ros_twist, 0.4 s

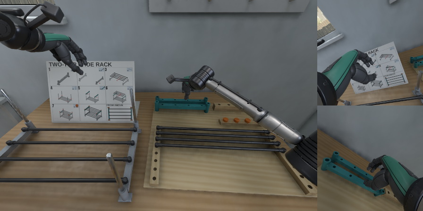R 727 -133 124, 27 0 -96, 96 -5 27, 30, tips 15 24 124, 24 70 125, 6 69 125, -10 40 66, -21 39 59. L 599 262 312, 32 -21 -92, -94 -17 -29, 30, tips 15 -24 125, 24 -69 126, 6 -69 126, -10 -40 66, -21 -39 59. Base. Head 0 27. Camera 167 0 471, 80 0 -60, 0 -100 0

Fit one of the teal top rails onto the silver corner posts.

right_twist: {linear: {x: 0.012, y: 0.012, z: -0.068}, angular: {x: -0.01, y: 0.00, z: 0.00}}
right_gripper: {position: 0.031}
right_thumb: {thumb_x: 0.000, thumb_y: 0.000, thumb_z: 0.000}
right_index: {index_x: 0.000, index_y: 0.000, index_z: 0.000}
right_middle: {middle_x: 0.000, middle_y: 0.000, middle_z: 0.000}
right_ring: {ring_x: 0.000, ring_y: 0.000, ring_z: 0.000}
right_little: {little_x: 0.000, little_y: 0.000, little_z: 0.000}
left_twist: {linear: {x: 0.000, y: 0.000, z: 0.000}, angular: {x: 0.00, y: 0.00, z: 0.00}}
left_gripper: {position: 0.030}
left_thumb: {thumb_x: 0.000, thumb_y: 0.000, thumb_z: 0.000}
left_index: {index_x: 0.000, index_y: 0.000, index_z: 0.000}
left_middle: {middle_x: 0.000, middle_y: 0.000, middle_z: 0.000}
left_ring: {ring_x: 0.000, ring_y: 0.000, ring_z: 0.000}
left_little: {little_x: 0.000, little_y: 0.000, little_z: 0.000}
cmd_vel: {linear: {x: 0.000, y: 0.000}, angular: {z: 0.000}}
head: {pan: 0.00, tilt: 0.00}
